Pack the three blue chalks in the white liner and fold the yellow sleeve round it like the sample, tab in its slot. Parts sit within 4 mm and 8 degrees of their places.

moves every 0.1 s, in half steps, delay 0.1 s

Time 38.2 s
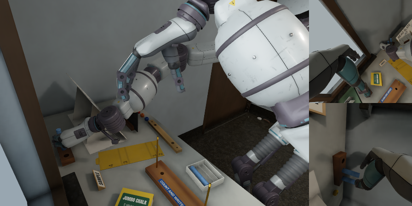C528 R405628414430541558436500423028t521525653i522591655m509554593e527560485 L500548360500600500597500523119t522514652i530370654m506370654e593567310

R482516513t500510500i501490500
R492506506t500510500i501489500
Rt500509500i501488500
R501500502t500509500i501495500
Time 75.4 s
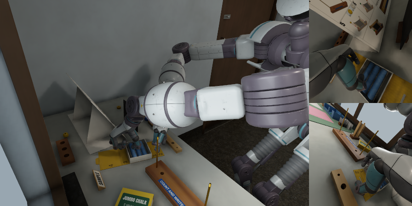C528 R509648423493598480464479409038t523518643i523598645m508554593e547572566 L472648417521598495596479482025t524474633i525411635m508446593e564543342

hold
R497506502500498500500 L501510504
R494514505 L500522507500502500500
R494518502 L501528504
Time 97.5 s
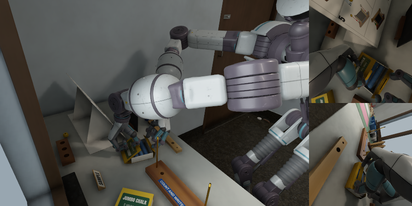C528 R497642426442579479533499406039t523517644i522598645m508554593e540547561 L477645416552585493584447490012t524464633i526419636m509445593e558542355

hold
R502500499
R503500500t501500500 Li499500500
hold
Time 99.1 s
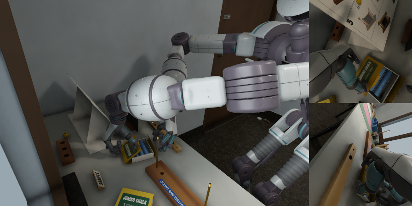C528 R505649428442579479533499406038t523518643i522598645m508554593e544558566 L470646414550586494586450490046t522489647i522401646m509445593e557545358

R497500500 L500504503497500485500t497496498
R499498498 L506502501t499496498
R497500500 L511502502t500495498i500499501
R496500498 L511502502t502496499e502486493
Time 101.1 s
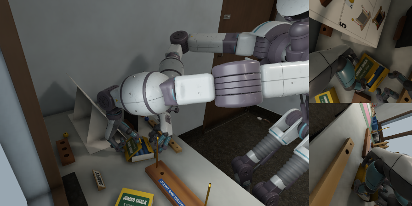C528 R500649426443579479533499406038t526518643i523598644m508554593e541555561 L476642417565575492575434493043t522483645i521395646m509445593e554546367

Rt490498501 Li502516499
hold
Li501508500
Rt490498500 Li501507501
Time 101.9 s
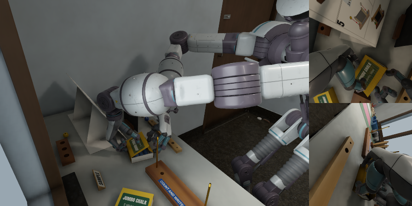C528 R499649426443579479533499406039t520517643i522598645m508554593e541555561 L477643417567574492574433492038t522483645i522405647m509445593e554547367

Rt497500500i498501500 Li501503499
Rt498500500
Li501503499
Rt499500500i498501500
hold
Rt500499500 Li501503500
Ri499501499
Rt501500499 Li500502500
Rt501500500
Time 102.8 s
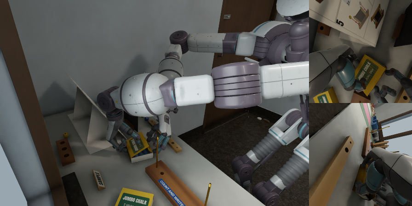C528 R499649426442579479533499406039t520517643i522598645m508554593e541554561 L477643417567574491573432492039t522483645i522402646m509445593e554547367

Rt501500500 L507506502502502506500
Rt501500500 L510506500503502518500
L513506498503500525500
L513506498504500526500i500502500e520464443
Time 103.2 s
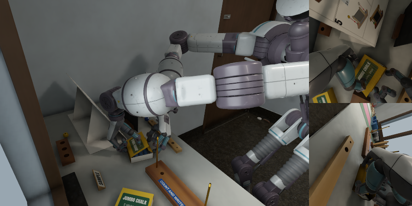C528 R498649426442579479534499406039t522518643i522599644m508554593e540554561 L477644417563577491577437491039t522483645i522402646m509445593e555545363

Ri499500501 L512508499504500526500
Rt500499501 L510506500505500524500
L508506501504500519500i500501500
Ri499499500 L507506500502500516500
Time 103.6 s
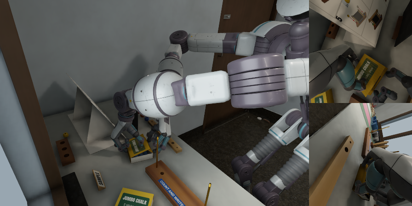C528 R499649426442579478534499406039t522518643i522599645m508554593e540554561 L479645417547588493587452490039t522483645i522402646m509445593e559539352

L506508498502500513500
L506508501502500513500
R500502500 L502506499502500513500
R504502502 L500506497501502512500
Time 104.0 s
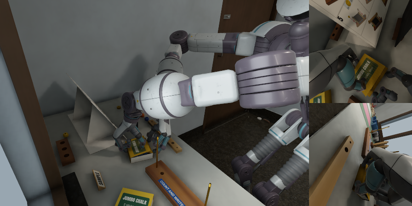C528 R499649426442579478534499406039t523517644i522599645m508554593e540554561 L479646417538592495592462490040t522483645i522401646m509445593e561536348

Ri499499500 L500506497502502513500t500500499
Ri500499500 L502506499502500513500e508488487
L502506499503500515500
L502506499503500515500
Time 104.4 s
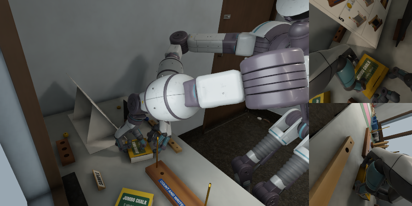C528 R499649426442579479533499406039t522517644i522598645m508554593e541555561 L479647417529596495595470489039t522483645i522402646m509445593e563534345

Rt500501500 L502508499502500513500i500499500
L502510499501500512500
Lt500499501
L499512498501500504500
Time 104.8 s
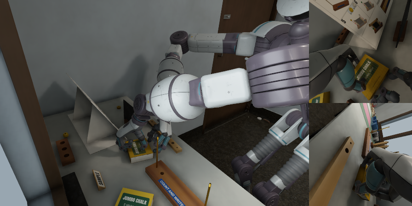C528 R499649426442579479534499406038t522518644i522598645m508554593e541555561 L479647417521598497597479488040t522484644i522402646m509445593e564533343

L499514498
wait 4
R497502500
hold
hold
R508490504t500499501i500501501 L489498495499500491500t501499501i500499501e493494515
R520478507t499496506i499504506 L481476491497500480500t500503506i499495507e489494523
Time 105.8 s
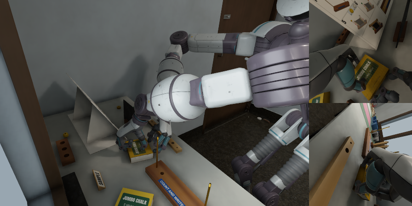C528 R499649426442579479533499406038t522518644i522598645m508554593e541555561 L479647417520598497597479488040t522484645i522401646m509445593e565533342

R528458512t499494509i499505509 L476446480499500481500t495506508i500496507e495482514
R531446512t496492507i500504507 L484426467499500488500t499509507i500491506
R534434510t497495504i500505504 L490414453t498507503
R533434508t499497501i500505501 L496414446501500502500t501504501e526460461
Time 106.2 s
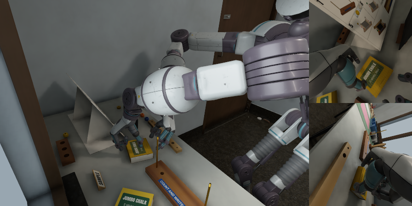C528 R504642428442579479533499406047t521512652i521604653m508554593e543551566 L476638413532595495594468489049t519489653i522395654m509445593e564529344

R525446507t501498501e509460516 L495426452t503503500e526462464
R516462505t503498500 L494446465500500503500t502501500e523472474
R508478504t502499500 L497472482e511486487
L498490494e503492498
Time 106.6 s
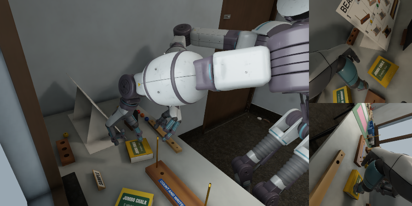C528 R510630430442579479534499406053t520508653i521608654m508554593e546544570 L475623403531595496594469489056t522494654i522390655m509445593e569522337

hold
hold
hold
hold
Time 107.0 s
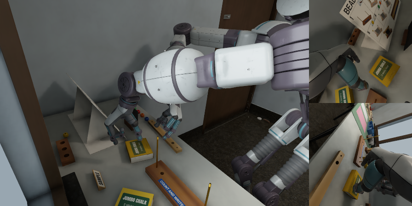C528 R510629430442579479533499406053t521508653i521608654m508554593e546543570 L475622403531595495594469489056t522494654i522390655m509445593e570521337

L500498500
R502498499 L503498500
hold
L500500500
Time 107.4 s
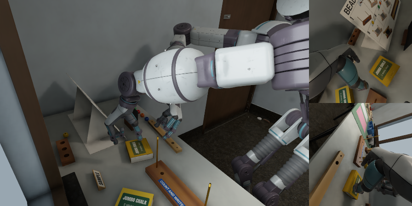C528 R510629430442579479533499406053t521508653i521608654m508554593e546543570 L475621403531595495594469489056t522494654i522390655m509445593e570521337

hold
hold
hold
hold
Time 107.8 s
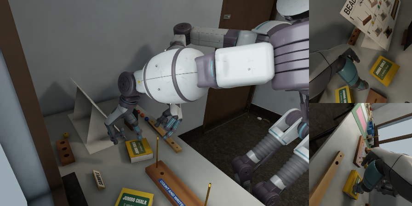C528 R510629430442579479533499406053t521508653i521608654m508554593e546543570 L475621403531595495594469489056t522494654i522390655m509445593e570521337

hold
hold
hold
hold
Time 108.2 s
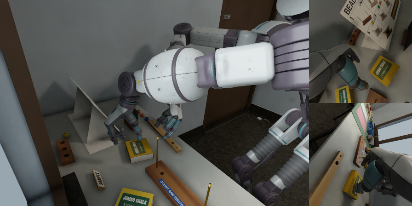C528 R510629430442579479533499406053t521508653i521608654m508554593e546543570 L475621403531595495594469489056t522494654i522390655m509445593e570521337

hold
hold
hold
hold
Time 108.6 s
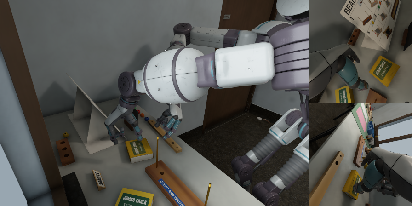C528 R510629430442579479533499406053t521508653i521608654m508554593e546543570 L475621403531595495594469489056t522494654i522390655m509445593e570521337

done
